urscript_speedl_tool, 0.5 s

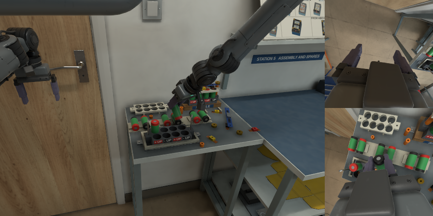R 59 386 714, -41 80 43, 77 5 64, 31. L -436 334 641, 0 100 0, 95 0 30, 94. Base. Camera 507, 1 49 87, 100 -2 0

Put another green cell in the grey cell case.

speedl(in_tool([-0.034, -0.114, -0.027, 0.41, 1.02, -0.37]), a=5) # right
rq_move(255) # right
speedl(in_tool([0.000, 0.000, 0.000, 0.00, 0.00, 0.00]), a=5) # left
rq_move(0) # left
set_base([0.000, 0.000, 0.000])
